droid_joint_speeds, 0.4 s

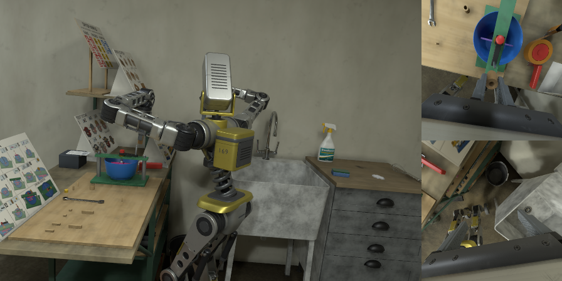R joints 3 115 22 116 -57 99 -147, 308 -349 298, 0 0 -100, 0 -100 0, 110. L joints 108 34 -85 108 -76 101 112, 395 113 243, 7 5 -100, 59 -80 0, 23. Torso joints 414. Base. Camera -757 1244 580, 54 -82 -20, -82 -56 9

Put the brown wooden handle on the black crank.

[0.00, 0.00, 0.00, 0.00, 0.00, 0.00, 0.00, 0.00, -0.04, 0.02, -0.03, -0.09, -0.06, -0.01, -0.12, 1.00, 0.000, 0.000, 0.000, 0.000]
